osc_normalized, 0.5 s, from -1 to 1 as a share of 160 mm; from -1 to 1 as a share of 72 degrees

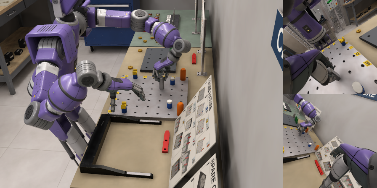R 388 -383 244, 14 10 -98, 81 56 17, 96, tips 15 -12 123, 21 106 124, 4 106 125, -13 107 122. L 473 92 66, 0 0 -100, 100 10 0, 16, tips 18 -30 124, 25 -60 126, 7 -62 126, -10 -43 55. Base. Camera 626 -1335 924, -15 82 -55, 99 15 -6

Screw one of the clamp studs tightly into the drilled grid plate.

[0.000, 0.000, 0.000, 0.000, 0.000, 0.000, -1.00, 0.000, 0.000, 0.000, 0.000, 0.000, 0.000, 0.000, 0.000, 0.000, 0.000, 0.000, 0.000, 0.000, -0.002, -0.005, -0.001, 0.000, 0.021, 0.33, -0.013, 0.046, 0.001, -0.003, -0.075, -0.007, 0.001, -0.060, -0.004, 0.000, 0.010, 0.029, 0.000, 0.000, 0.000]
